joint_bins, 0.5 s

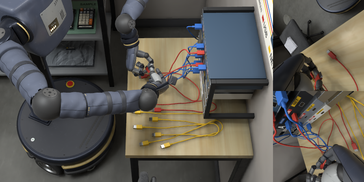R joints 101 31 -118 80 -16 53 -132, 530 -1 172, -59 80 -11, 50 26 -82, 12, tips 15 28 124, 15 65 125, 6 43 74, -10 40 66, -21 39 59. L joints 96 30 -107 122 58 -61 -44, 488 45 81, 81 13 -58, 38 64 67, 4, tips 18 -33 106, 18 -60 108, 7 -45 62, -10 -43 56, -22 -42 51. Torso joints 645. Camera 886 -827 1394, -26 49 -84, 90 43 -3

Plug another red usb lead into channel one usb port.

106 107 135 102 105 147 77 31 128 128 128 128 128 128 128 128 128 128 128 128 128 128 128 143 119 120 131 143 120 79 0 128 128 128 128 128 128 128 128 128 128 128 128 128 128 128 130
